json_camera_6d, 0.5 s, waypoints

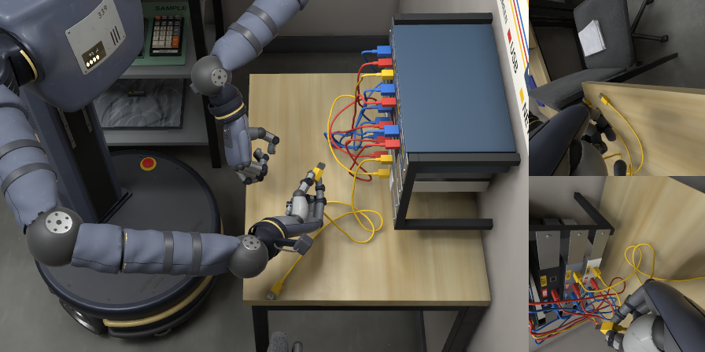R 91 7 1480, 23 -89 39, 62 45 65, 0, tips 15 38 123, 16 59 125, 7 45 63, -10 42 56, -22 41 51. L 16 -25 1561, 81 32 50, 37 -93 0, 15, tips 17 -25 107, 17 -68 107, 7 -44 74, -10 -40 66, -22 -39 60. Camera 1394, -3 -55 -84
{"right": {"position": [0.091, 0.007, 1.480], "rotation": [0.753, -0.091, -0.652, 0.616, 0.446, 0.650], "gripper": 0.000, "thumb": [0.015, 0.038, 0.123], "index": [0.016, 0.059, 0.125], "middle": [0.007, 0.045, 0.063], "ring": [-0.010, 0.042, 0.056], "little": [-0.022, 0.041, 0.051]}, "left": {"position": [0.016, -0.025, 1.561], "rotation": [-0.464, -0.183, 0.867, 0.366, -0.931, 0.000], "gripper": 0.015, "thumb": [0.017, -0.025, 0.107], "index": [0.017, -0.068, 0.107], "middle": [0.007, -0.044, 0.074], "ring": [-0.010, -0.040, 0.066], "little": [-0.022, -0.039, 0.060]}}

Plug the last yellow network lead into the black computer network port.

{"right": {"position": [0.119, 0.010, 1.437], "rotation": [0.690, 0.465, -0.555, 0.274, 0.541, 0.795], "gripper": 0.000, "thumb": [0.020, 0.070, 0.107], "index": [0.023, 0.027, 0.108], "middle": [0.007, 0.044, 0.064], "ring": [-0.010, 0.042, 0.056], "little": [-0.021, 0.041, 0.052]}, "left": {"position": [0.014, -0.024, 1.575], "rotation": [-0.744, 0.249, 0.620, -0.022, -0.937, 0.349], "gripper": 0.015, "thumb": [0.018, -0.025, 0.107], "index": [0.018, -0.068, 0.108], "middle": [0.007, -0.044, 0.074], "ring": [-0.010, -0.040, 0.066], "little": [-0.021, -0.039, 0.060]}}
